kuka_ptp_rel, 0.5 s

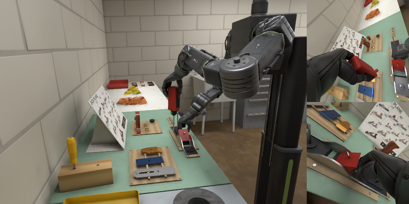R joints 5 28 -57 108 -11 -63 61, 366 -54 884, -1 6 -100, 99 11 0, 5, tips 13 30 104, 19 47 105, 6 48 105, -8 34 53, -18 33 48. L joints 54 52 -65 133 49 -72 38, 425 96 1139, 0 0 -100, -79 61 0, 35, tips 14 -15 104, 18 -63 105, 4 -63 105, -10 -59 102, -24 -58 92. Torso joints 922. Base. Camera 427 993 1357, 10 -96 -27, -100 -9 -3

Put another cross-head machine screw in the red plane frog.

R: PTP_REL {A1 -0.09, A2 -0.13, A3 -0.05, A4 -0.23, A5 -0.20, A6 0.15, A7 0.08}
R: GRIP(2.0)
R: SET_thumb({thumb_x -1.1, thumb_y 0.1, thumb_z 0.5})
L: GRIP(20.5)
L: SET_thumb({thumb_x -1.4, thumb_y 0.2, thumb_z -0.3})
